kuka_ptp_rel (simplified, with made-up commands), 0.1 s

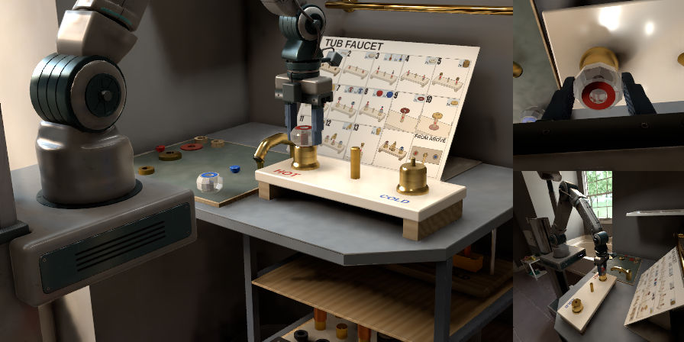R joints -4 31 -12 110 10 39 -13, 533 -50 122, 0 0 -100, -2 -100 0, 53. Torso joints 569. Base. Camera -557 -961 496, 69 66 -30, 68 -73 -4

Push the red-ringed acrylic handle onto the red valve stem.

PTP_REL {A1 -0.01, A2 -0.01, A3 0.00, A4 0.09, A5 0.00, A6 -0.08, A7 0.00}
GRIP(68.0)
